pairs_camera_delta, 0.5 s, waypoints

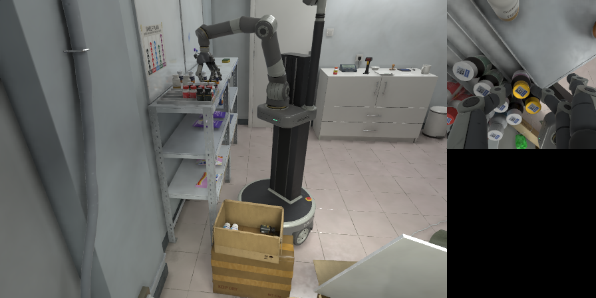R -110 -451 1762, 3 88 48, 74 -35 58, 37, tips 0 -31 176, 30 97 176, 0 29 178, -30 95 176. Base. Camera 1577, -3 -89 -46

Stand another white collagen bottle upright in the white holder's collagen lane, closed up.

position x=+1 y=-27 z=-22 rotation rx=-0.8 ry=+0.2 rz=-0.1 grip=+2 thumb thumb_x=+0 thumb_y=+0 thumb_z=+0 index index_x=+0 index_y=+23 index_z=-15 middle middle_x=+0 middle_y=+1 middle_z=+0 ring ring_x=+0 ring_y=+27 ring_z=-16 | base forward=+0 left=+0 turn_left=+0.0
